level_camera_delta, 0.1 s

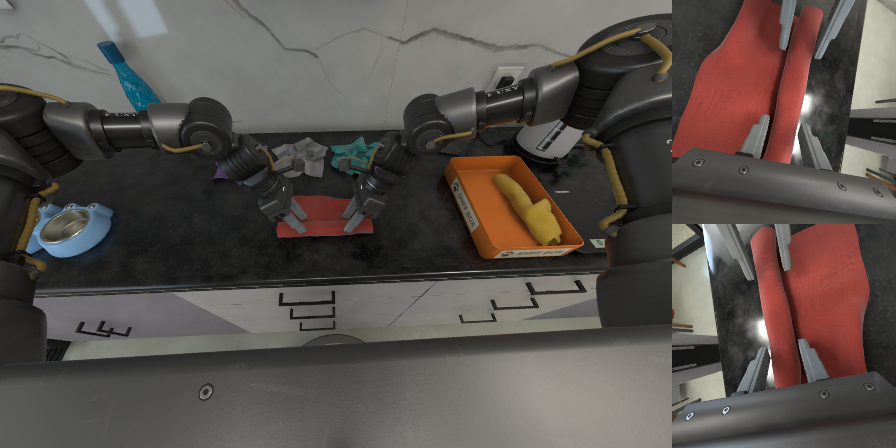R 33 485 336, -45 87 -20, -5 20 98, 41. L -90 483 331, 47 87 -15, 6 -20 -98, 41. Base. Head -3 56. Camera 522, 0 83 56, 100 0 0

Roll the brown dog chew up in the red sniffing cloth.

R503490501504499495497 L498490500504501505497 B500500500
